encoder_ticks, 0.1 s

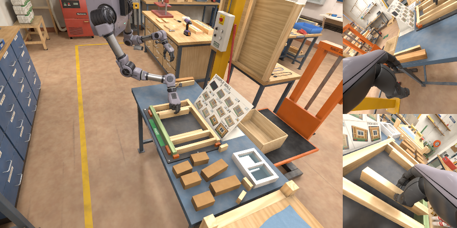R joints 19 -1 68 -37 -71 67, 552 -355 68, -1 -4 -100, 50 -87 3, 14, tips 15 33 124, 22 61 125, 5 61 125, -12 43 56, -28 40 51. L joints -11 24 127 35 -77 -14, 399 290 160, 0 0 -100, -86 50 0, 58, tips 15 -10 124, 24 -83 126, 5 -83 126, -11 -40 66, -27 -38 59. Torso joints 615. Base. Camera 598 -1397 894, -5 77 -64, 99 13 8
2262,2036,2825,1630,1244,2814,14,15,33,124,22,61,125,5,61,125,-12,43,56,-28,40,51,1920,2319,3493,2441,1175,1887,58,15,-10,124,24,-83,126,5,-83,126,-11,-40,66,-27,-38,59,615,0,0,2048

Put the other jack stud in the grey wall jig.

2261,2038,2798,1625,1267,2831,0,17,54,116,21,50,121,5,49,120,-12,43,56,-27,39,51,1920,2319,3493,2441,1175,1887,58,15,-10,124,24,-83,126,5,-82,126,-11,-41,66,-27,-38,59,615,0,0,2048
